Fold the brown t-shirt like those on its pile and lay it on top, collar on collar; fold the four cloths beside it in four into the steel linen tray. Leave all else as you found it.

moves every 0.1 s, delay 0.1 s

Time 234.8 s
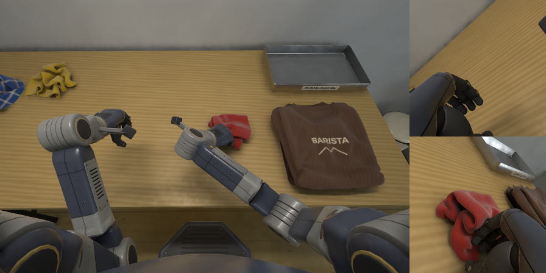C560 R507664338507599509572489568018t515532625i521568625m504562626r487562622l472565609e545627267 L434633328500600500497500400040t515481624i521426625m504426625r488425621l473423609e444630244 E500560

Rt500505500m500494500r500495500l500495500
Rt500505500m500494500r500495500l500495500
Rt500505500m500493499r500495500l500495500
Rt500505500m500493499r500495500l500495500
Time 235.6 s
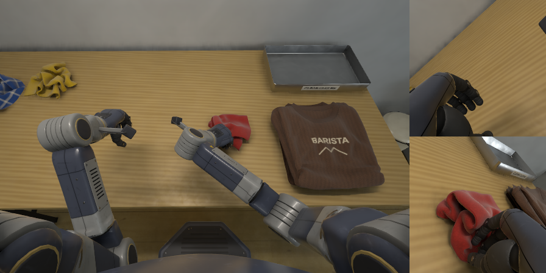C560 R507664338506599509572489568001t516543625i521568625m504549626r487550622l472551610e545627267 L434633328500600500497500400040t515481624i521426625m504426625r488425621l473423609e444630244 E500560

Rt500507498i500498500m500497499r500503500l500502500
Rt502523491i500488498m501493496r500502500l500503500
Rt504535481i500481494m502489493
Rt504534479i500480493m502489493
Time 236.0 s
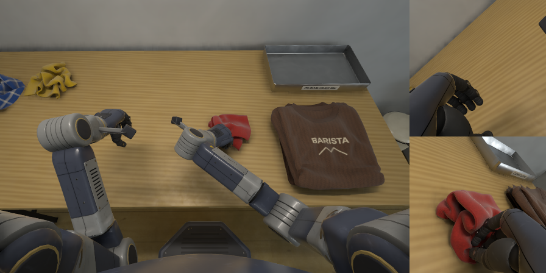C560 R507665338506599509572489568000t516557621i521565624m504543623r487551622l473552609e545627267 L434633328500600500497500400040t515481624i521426625m504426625r488425621l473423609e444630244 E500560

Rt504526483i499481494r500499500
Rt504522486m501498499
Rl500499500
hold
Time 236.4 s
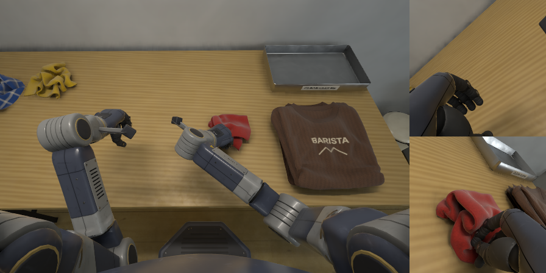C560 R507665338506599509572489568000t514562618i521565624m505539621r487550622l472552610e545627267 L434633328500600500497500400040t515481624i521426625m504426625r488425621l473423609e444630244 E500560

hold
hold
hold
R502505496
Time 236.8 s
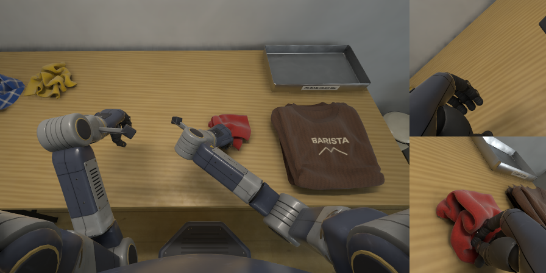C560 R507665338506599509572490568000t514562618i521565624m505539621r487550622l472552610e545627267 L434633328500600500497500400040t515481624i521426625m504426625r488425621l473423609e444630244 E500560

R503500493
R506494490
R509488488
R511487484499497500500
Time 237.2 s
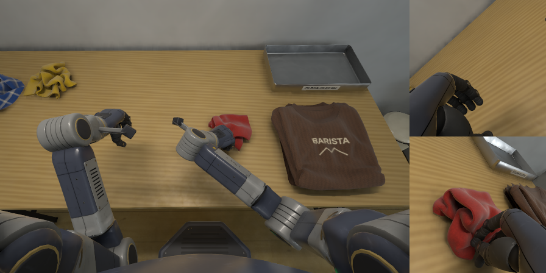C560 R509662334506600506572491569000t514562618i521565625m505539621r487550622l472552610e546628263 L434633327500600500497500400040t515481624i521426625m504426625r488425621l473423609e444630243 E500560

R512490482500493500500
R514493480500491500500
R516494478500491500500
R517495477500490500500
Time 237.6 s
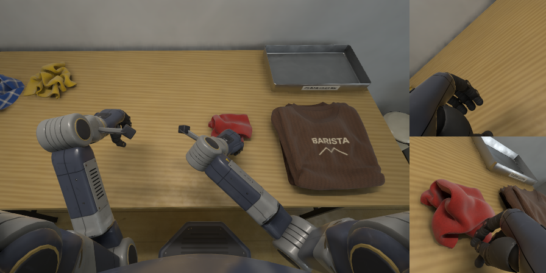C560 R514658326505600507563492577000t514562618i521565625m505539621r487550622l472552610e550630249 L434633327500600500497500400040t515481624i521426625m504426625r488425621l473423609e444630244 E500560

R517496477500490500500
R516497477500491500500t505517486m500502499r500501500l500501500
R515498477500491500500
R515499477500492500500e499489453
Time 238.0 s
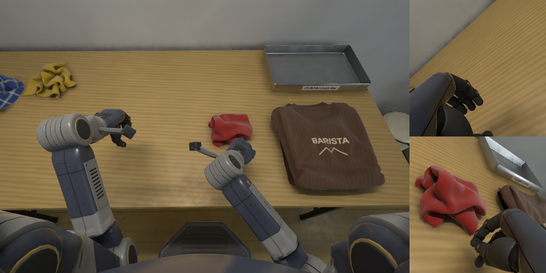C560 R521657317504600507551492586000t515562617i521565625m505540620r487551622l472552609e551628228 L434633328500600500497500400040t515481624i521426625m504426625r488425621l473423609e444630244 E500560

R515500477500494500500e498486455
R514500476501495499500t505516488m500501501e501484459
R514501476501495499500i499481493
R514502477500495500500
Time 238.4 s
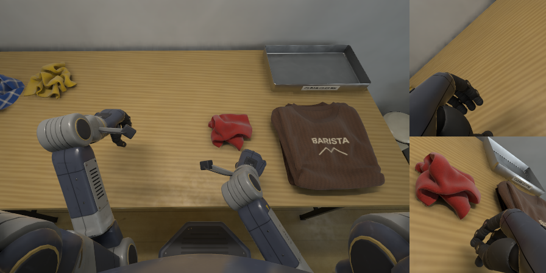C560 R527657307504600508543491590000t515561617i522564625m505540620r487551622l472552610e551622210 L434633328500600500497500400040t515481624i521426625m504426625r488425621l473423609e444630244 E500560

R514502477500495500500t504517488
R512501478500495500500
R511501480500496500500
R509501484500497500500
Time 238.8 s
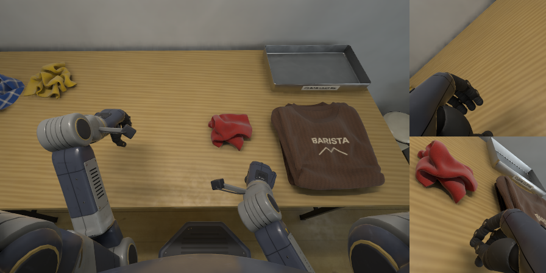C560 R533657298503600508537492593000t516561617i522564625m505540620r487551622l472552610e555612197 L434633328500600500497500400040t515481624i521426625m504426625r488425621l473423609e444630244 E500560

R506502489500498500500
R503501494500499500500
hold
hold
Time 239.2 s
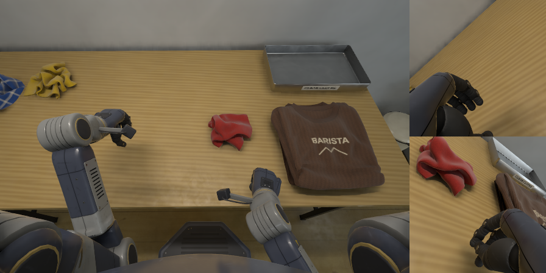C560 R534658295503600508535492593000t516561617i522564625m505540620r487551622l472552610e556609193 L434633328500600500497500400040t515481624i521426625m504426625r488425621l473423609e444630244 E500560

hold
hold
R499498503500499500500t504516489l500501500
R498496506499497500500t502505496i498487496m500507503r500504500l499505500
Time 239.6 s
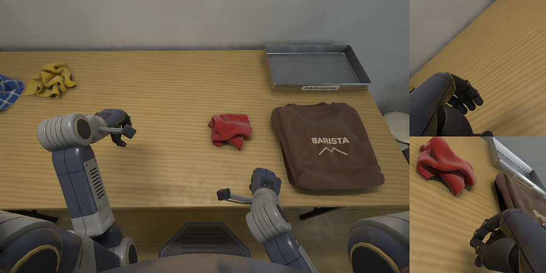C560 R534658295503600508534492594000t516561617i522564625m505540620r487551622l472553610e556610194 L434633328500600500497500400040t515481624i521426625m504426625r488425621l473423609e444630244 E500560

R497494510499496500500t500483504i499496499m499519505r500508500l498511500
R497493514499495500500t499467507i499503501m499523505r501512500l500512500
R496492516498494501500i499504501r501508499l501513500
R495492518498494501500t498476505r500509500
